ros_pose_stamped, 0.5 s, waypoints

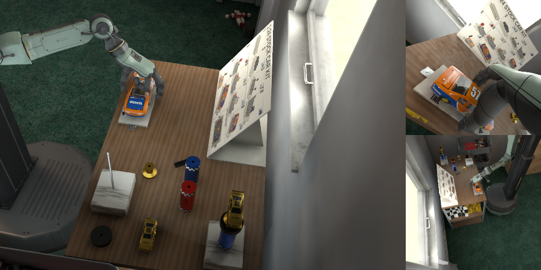R 448 143 826, 0 -17 -99, 100 6 -1, 104, tips 19 -5 148, 30 118 150, 8 119 150, -13 49 78. Camera 760 -844 1850, -5 63 -77, 98 18 9
pose: {position: {x: 0.4477, y: 0.1431, z: 0.8261}, orientation: {x: 0.683, y: 0.725, z: -0.063, w: 0.059}}
gripper: {position: 0.1041}
thumb: {thumb_x: 0.0191, thumb_y: -0.0048, thumb_z: 0.1484}
index: {index_x: 0.0305, index_y: 0.1184, index_z: 0.1497}
middle: {middle_x: 0.0083, middle_y: 0.1185, middle_z: 0.1497}
ring: {ring_x: -0.0134, ring_y: 0.0491, ring_z: 0.0777}

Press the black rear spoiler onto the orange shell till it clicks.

pose: {position: {x: 0.4477, y: 0.1430, z: 0.8511}, orientation: {x: 0.683, y: 0.726, z: -0.057, w: 0.061}}
gripper: {position: 0.1011}
thumb: {thumb_x: 0.0193, thumb_y: -0.0045, thumb_z: 0.1484}
index: {index_x: 0.0304, index_y: 0.1164, index_z: 0.1497}
middle: {middle_x: 0.0083, middle_y: 0.1163, middle_z: 0.1497}
ring: {ring_x: -0.0134, ring_y: 0.0484, ring_z: 0.0796}
